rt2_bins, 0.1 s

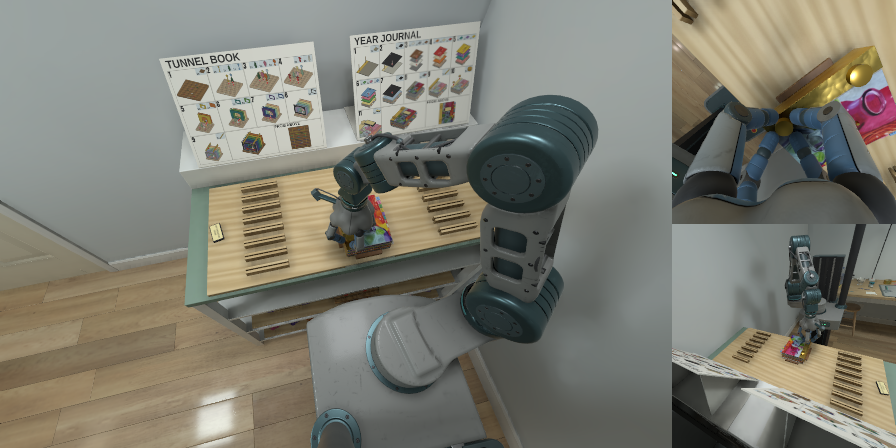R 363 50 84, 1 1 -100, 18 -98 -1, 28, tips 0 -23 157, 24 0 157, 0 24 157, -24 0 157. Base. Head -10 58. Camera 7 151 737, 52 -9 -85, -17 -99 0

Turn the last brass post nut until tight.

0 128 128 128 127 128 173 208 128 128 128 128 128 128 128 128 128 128 128 128 128 128 128 128 128
